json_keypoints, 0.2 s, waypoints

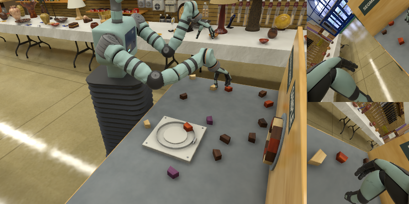R 632 -131 85, 7 -15 -99, 89 46 -1, 42, tips 13 12 104, 18 67 105, 4 67 105. L 520 210 238, 0 0 -100, -100 0 0, 81, tips 13 10 103, 18 -89 104, 3 -90 105. Base. Camera 551 -1176 676, -24 79 -56, 97 24 -8
{"right": {"points": [623.7, -113.3, 203.4, 604.2, -145.1, 85.2, 659.6, -116.8, 84.7], "thumb": [12.8, 11.9, 104.4], "index": [18.1, 66.8, 105.5], "middle": [3.7, 66.6, 105.2]}, "left": {"points": [520.1, 209.6, 358.1, 469.5, 209.9, 238.2, 570.1, 210.0, 238.0], "thumb": [12.8, 10.3, 103.3], "index": [17.8, -89.0, 104.3], "middle": [3.5, -89.5, 105.2]}, "base": [0.0, 0.0, 0.000]}

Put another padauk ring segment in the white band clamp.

{"right": {"points": [642.4, -64.9, 196.2, 632.6, -101.8, 78.2, 681.1, -62.9, 78.4], "thumb": [12.8, 12.1, 104.4], "index": [18.1, 66.7, 105.4], "middle": [3.7, 66.3, 105.1]}, "left": {"points": [520.3, 209.7, 358.1, 469.6, 210.0, 238.2, 570.2, 210.0, 237.9]}, "base": [0.1, -0.2, 0.000]}
